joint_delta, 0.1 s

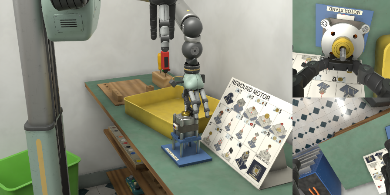R joints 8 133 -14 105 -73 40 13, 362 -560 1349, 0 0 -100, 0 100 0, 126, tips 0 -75 145, 23 74 147, 0 74 147, -23 74 147. L joints 84 -8 -111 71 -68 1 103, 485 -107 989, 0 -2 -100, -38 92 -2, 29, tips 0 23 143, 23 -79 144, 0 -23 146, -23 -80 144. Torso joints 935. Base. Camera 321 -1525 1528, -1 95 -32, 100 0 -3

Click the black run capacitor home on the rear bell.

R499500500499500500500500 L499497499494500502497501t500501500i500498499m500499500r500499500 B500500500
